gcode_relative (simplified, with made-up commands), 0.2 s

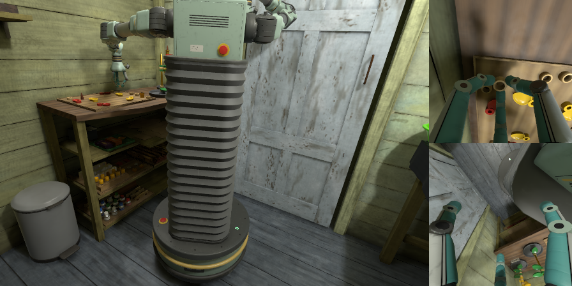R 239 -137 1171, 0 0 -100, 0 100 0, 142, tips 0 -82 147, 71 41 147, -71 41 147. L 473 643 861, 0 0 -100, 17 -98 0, 21, tips 0 18 146, 17 -10 146, -15 -8 146. Base. Camera -997 -95 1117, 92 5 -39, 8 -100 6

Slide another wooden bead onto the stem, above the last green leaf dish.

T2 G91 G1 X3.1 Y-17.1 Z45.8 A0.0 B0.0 C0.0 S5.8
